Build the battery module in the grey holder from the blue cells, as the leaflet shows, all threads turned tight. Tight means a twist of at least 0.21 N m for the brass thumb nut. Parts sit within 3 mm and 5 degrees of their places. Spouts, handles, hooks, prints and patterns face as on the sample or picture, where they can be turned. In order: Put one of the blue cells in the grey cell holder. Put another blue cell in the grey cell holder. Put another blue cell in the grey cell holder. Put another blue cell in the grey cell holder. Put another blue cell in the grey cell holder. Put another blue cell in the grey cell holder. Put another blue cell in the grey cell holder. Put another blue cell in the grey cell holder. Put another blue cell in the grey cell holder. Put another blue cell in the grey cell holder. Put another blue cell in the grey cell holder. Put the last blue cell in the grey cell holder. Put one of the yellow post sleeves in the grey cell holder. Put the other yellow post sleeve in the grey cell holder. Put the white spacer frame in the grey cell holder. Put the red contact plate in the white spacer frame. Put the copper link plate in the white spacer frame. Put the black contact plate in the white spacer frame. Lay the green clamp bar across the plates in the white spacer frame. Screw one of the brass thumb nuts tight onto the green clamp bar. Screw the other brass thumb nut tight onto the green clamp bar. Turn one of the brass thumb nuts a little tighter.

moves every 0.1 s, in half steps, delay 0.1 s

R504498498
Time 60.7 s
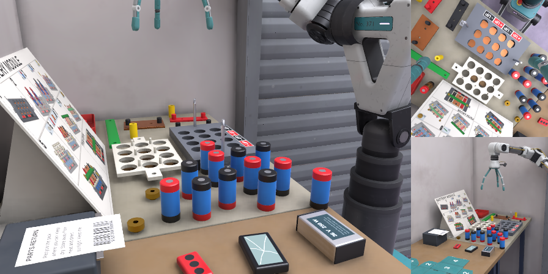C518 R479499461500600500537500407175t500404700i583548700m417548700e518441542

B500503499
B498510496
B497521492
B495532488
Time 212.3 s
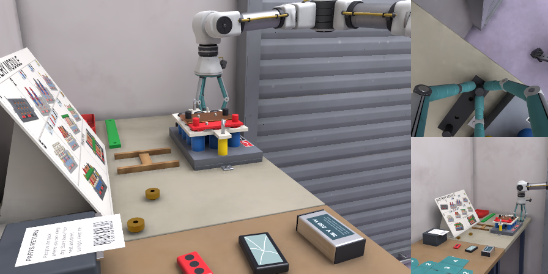C518 R502572517500600500540500408015t500486699i512507699m488506700e594491532

R502484499i481489492
R501468497t500515494i480488491m520488490
R503440496t500516494i478487489m522487489
R503416496i477486489m523487489
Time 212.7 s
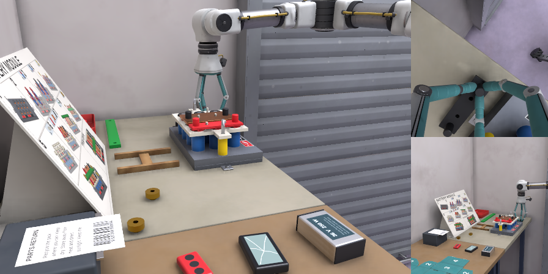C518 R502570517500600500540500408010t500489698i510506698m491505699e594491532

R503396494501500502500t500517494
R504388487t500517493i477485489m524486488e497468495
R509388473501500502500t500520492i474484487m527485486
R511394456499500503500t500522491i471482485m531483484
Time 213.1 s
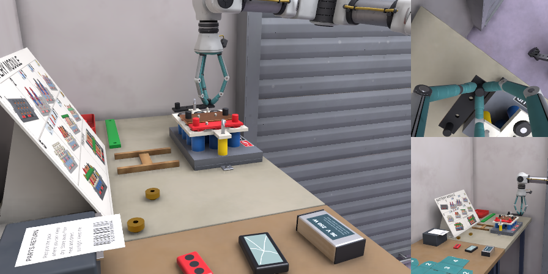C518 R502554516499600500540500408010t500489698i510506698m491505699e594487531

R516408435498500505500t500523490i470481484m531482483
R519424420498500505500
R523446405498500505500
R524468399497500506500e501488497
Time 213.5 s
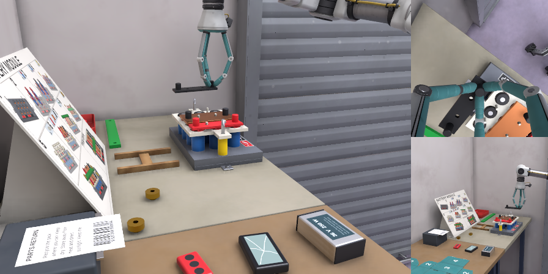C518 R505539506496600499540501408009t500489697i510506698m491505698e595483531

R522506408497500506500
R518536426498500505500
R514548452
R508544476
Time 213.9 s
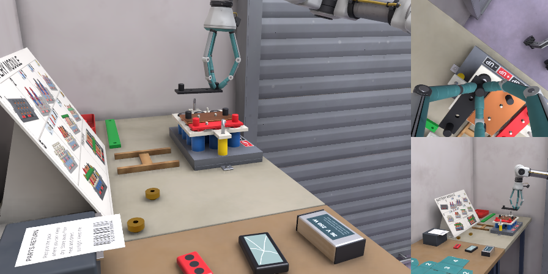C518 R508540491493600499540502408009t500489697i510506698m491505698e595482531

R504526491
R503512496498500501500
hold
hold
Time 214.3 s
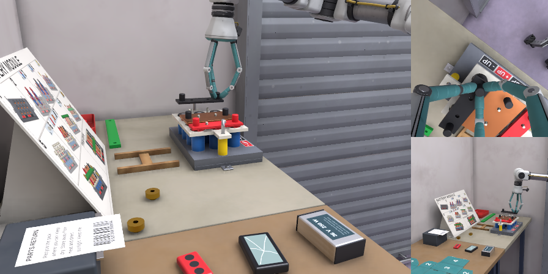C518 R508545489493600498540501408009t500489697i510506698m491505698e595484531

R504496498
hold
R502500499497502499500
R499504498495502496500
R498510496495502494500
R498514496495502496500
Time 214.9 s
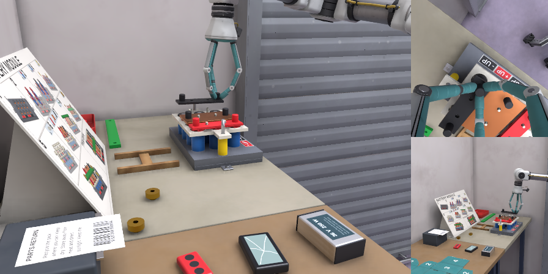C518 R508546489494600497539499408009t500489697i510506698m491505698e595484531

R501516497t500522491i470480483m532483483
R504514498
R504514498500500500500
R504516498
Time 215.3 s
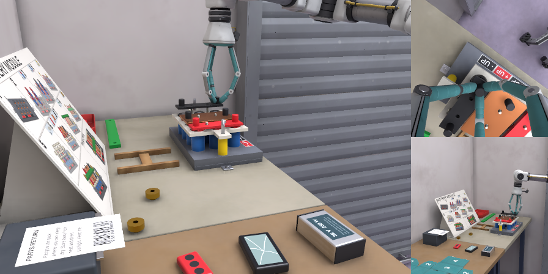C518 R508549489496600495538497408009t500489697i510506698m491505698e594485531

R504516498
R502514499
R502510499
hold
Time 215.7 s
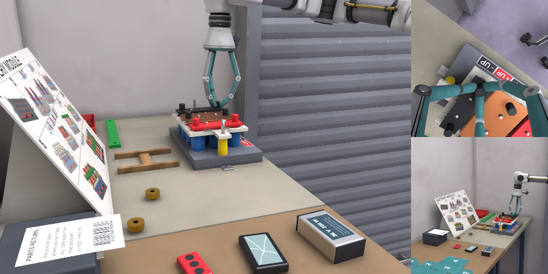C518 R508552489496600495538497408009t500489697i510506698m491505698e594486531

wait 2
Rt500511496i484489493m517491493
Rt500499500i500500501m500500501
Ri501500500m499500500
Rt500499500i501501500m499501500
Rt500499500i501501499m499501499
Rt500499500
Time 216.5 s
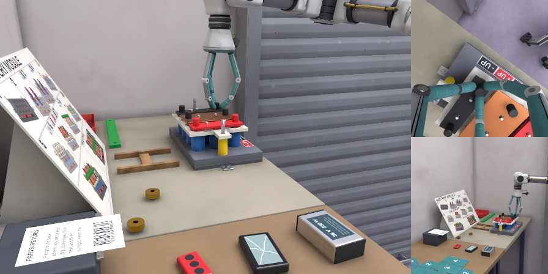C518 R508553489496600495538497408014t500487698i512507699m489506699e594486531

Rt500499500i501500500
Ri501500500
R503492496
R503484496t500501500
R503470496
R502452499m498501500e496482497
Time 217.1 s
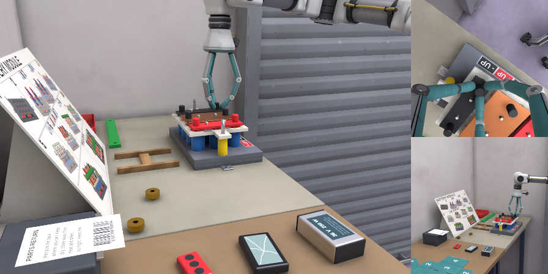C518 R508552489496600495538497408016t500486698i513508698m488507699e594486531

R502446499
R504452498t500498501i501501501m497501501
R504468498t500497501i502501501m498501501
Rt500496501i502501501m498501501
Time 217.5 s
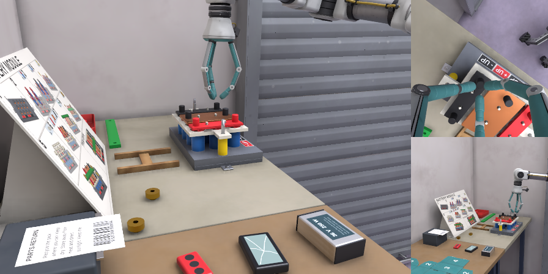C518 R508545489496600495538497408017t500486698i513508698m487508699e594483531

hold
hold
R503496496i501500500
hold
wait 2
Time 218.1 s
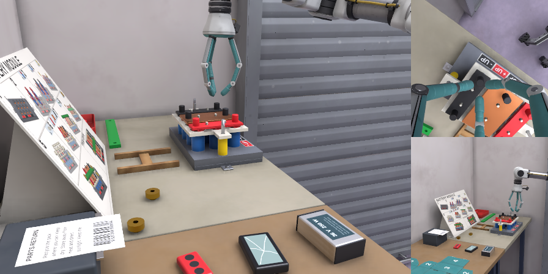C518 R508543489496600495538497408022t500482699i516509699m485509700e594483530

B504499504
B516497515
B531494530
B544492542
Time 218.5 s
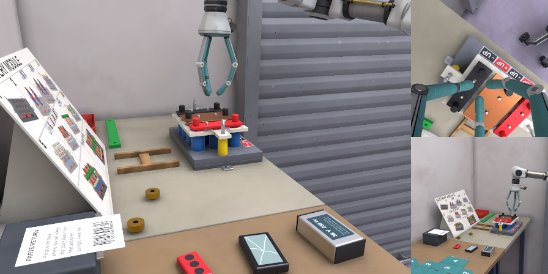C518 R502542484495600495541497409022t500482699i516509699m485509700e589483529

B550491548
B550491547
B543493541
B531495530
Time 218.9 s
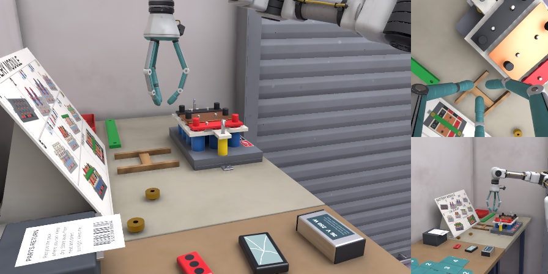C518 R470543462497600494553497415023t500482699i516509699m485509700e552483518

B515498514
hold
Rm499500500
hold
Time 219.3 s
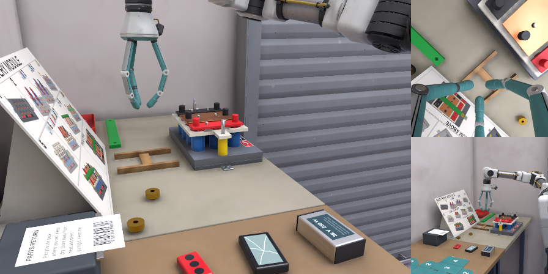C518 R462543454497600494556497417023t500482699i516509699m485509700e538482512

hold
hold
hold
hold
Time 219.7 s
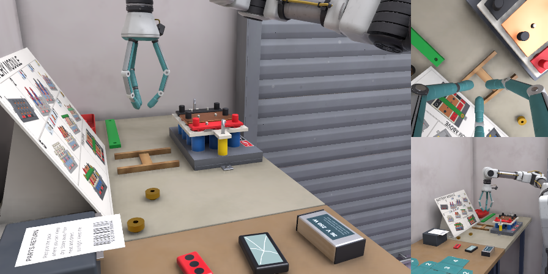C518 R462543454497600494556497417023t500482699i516509699m484509700e538483512

hold
R497498506500508500500t500497501i502502501m498502500
R490502516500520500500t500491501i507504501m493504500
R476506533502542499500t500486500i512507500m489507500
R463510551502564499500t500487500i512507500m488507500
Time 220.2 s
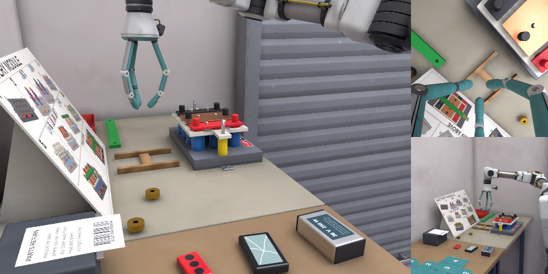C518 R462543455497600494553497415029t500479700i518511700m482511700e538483512

R448516570504588498500
R438520584504606498500t500497500e484500486
R430524595504618498500m499500500e476498476
R425522599504624498500e470498468
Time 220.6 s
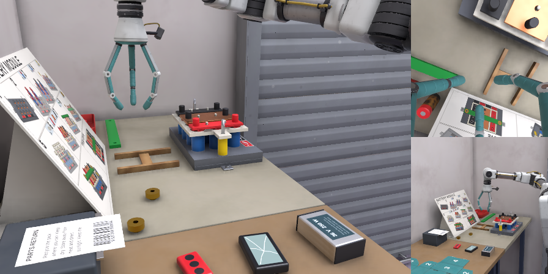C518 R453546466497600497510497401055t500466700i529517700m470517700e537484511

R425524602503626496500e462502457
R425528602501626497500e453508448
R427540599501622497500e446514435
R435554592502612499500e440520428
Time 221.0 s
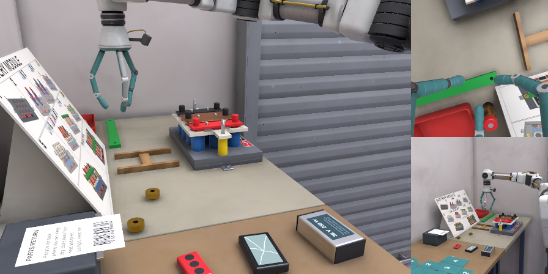C518 R440551483499600500442499419056t500466700i530517700m470517700e531483505

R449568571502588499500
R466574551501562502500
R482566527501536502500
R495548512
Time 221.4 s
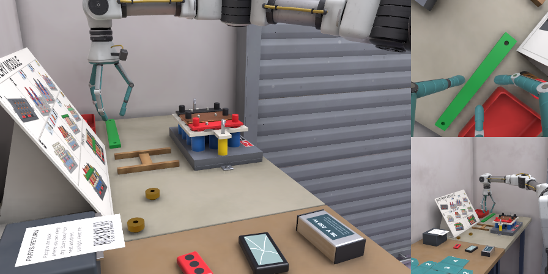C518 R430562496501600500407501462056t500466700i530517700m470517700e523487495

R502526504501506502500
hold
hold
hold
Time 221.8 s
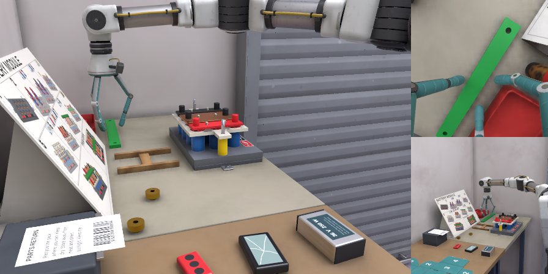C518 R429569498500600500405500469056t500466700i530517700m470517700e522490493

hold
R505496497
hold
R507496496
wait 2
R505496497
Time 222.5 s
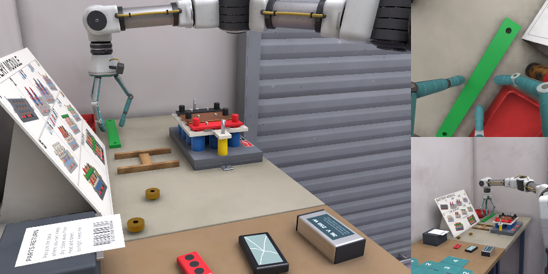C518 R429569498500600500405500469056t500466700i530517700m470517700e522490494

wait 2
R506506499
R506518499500502500500
R507528501
R506532499
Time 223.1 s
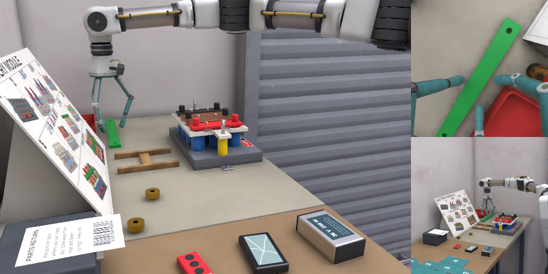C518 R429570498500600500405500469056t500466700i530517700m470517700e522491494

R506522499
hold
R506502499
hold
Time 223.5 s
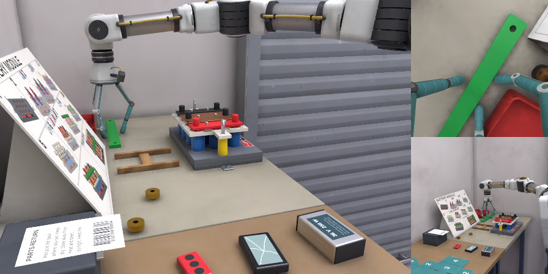C518 R429574498500600500405500470056t500466700i530517700m470517700e522493494

Rm501500500
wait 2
R505498497
R505496497t500506500i495497500m505497500
Rt500511500i490494500m510494500
Rt500512500i490494500m511494500
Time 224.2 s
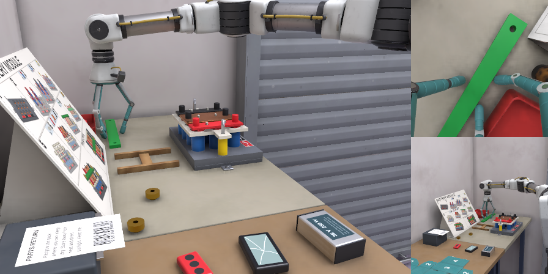C518 R429574498500600500405500470051t500469700i528516700m472516700e522493494

Rt500506500i490494500m510494500
Rt500503498i498498498m503497498
Rt500507497i495495497m505495497
R506490499i497496497m503495497
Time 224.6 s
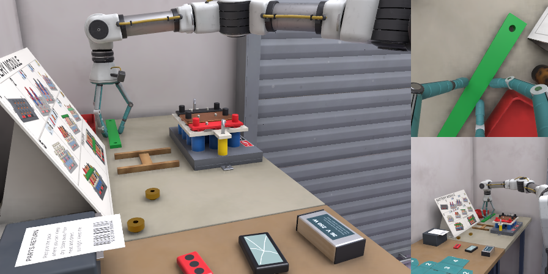C518 R429574498500600500405500470037t500473700i520513699m480513700e522493494

R505476497t500511498i495494498m506493498
R513452495t500510499i495494499m505493499
R523428488e513472516
R542414481e531460538
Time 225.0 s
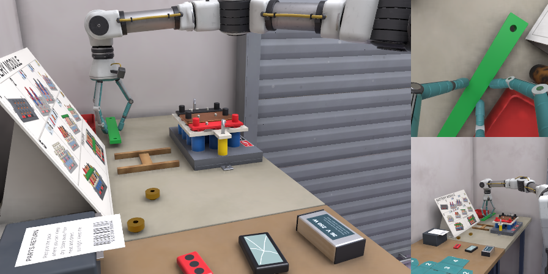C518 R430570498500600500405500470036t500474700i520513699m480513699e523492495

R562412472t500509497i497493499m504492498e545466556
R580424463e557476567
R593440458
R600454453
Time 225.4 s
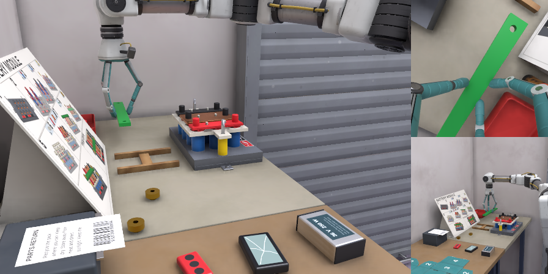C518 R438558494499600500405500470036t500474700i520513699m480512699e531485505

R605462450
R605464450
R605464450t500510498i498493499m503493499
R605464450
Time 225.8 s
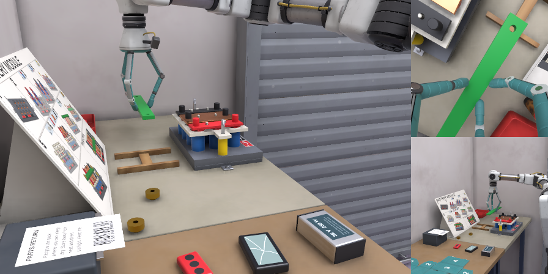C518 R456551486499600501405499470036t500474699i520512699m480512699e542486517

R603466451
R605466450
R603466451
R603466451
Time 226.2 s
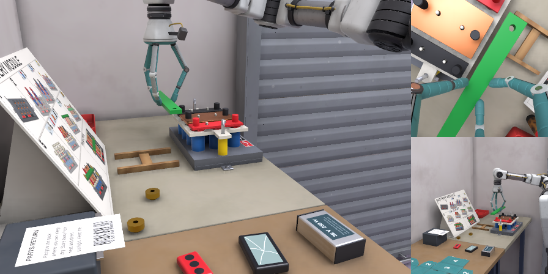C518 R474546478499600500405499470036t500474700i520512699m480512700e551488524

R606468452
R604476453
R601486452
R585502460
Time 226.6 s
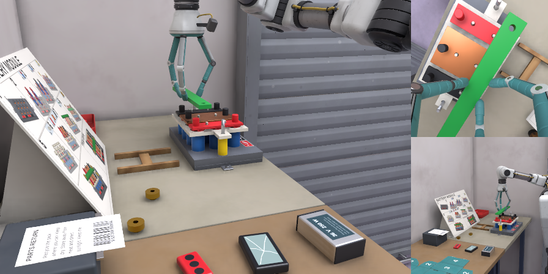C518 R491541470499600500405499470036t500474700i520512699m480512700e558490528

R558516472
R531522486
hold
hold
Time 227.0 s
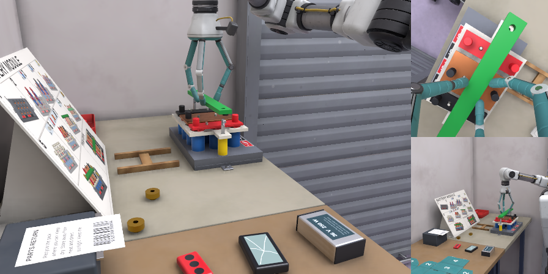C518 R500544466500600500405500470036t500474700i520512699m480512700e562492530

R504498498
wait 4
R502498499
hold
hold
R499498498502500499500
R499500498504500498500
